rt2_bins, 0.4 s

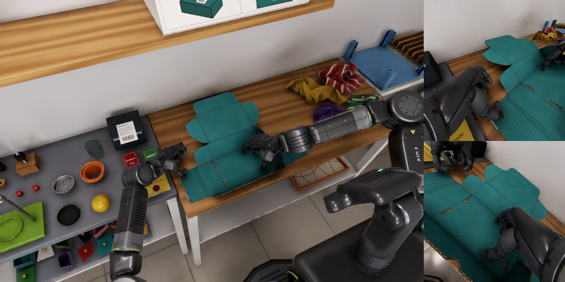R 504 26 16, -4 16 -99, 96 28 0, 53, tips 15 0 124, 15 92 126, 6 44 75, -10 41 66, -21 39 60. L 583 246 18, -12 -60 -79, -92 37 -14, 31, tips 16 -15 108, 16 -78 108, 6 -44 75, -10 -40 66, -21 -39 60. Base. Camera 96 376 833, 54 -25 -81, -40 -92 1

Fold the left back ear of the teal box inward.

0 128 128 126 128 128 128 119 128 129 129 128 128 128 128 128 128 128 128 128 128 128 128 130 127 124 124 137 134 181 128 128 128 128 128 128 128 128 128 128 127 128 128 128 127 128 128 128
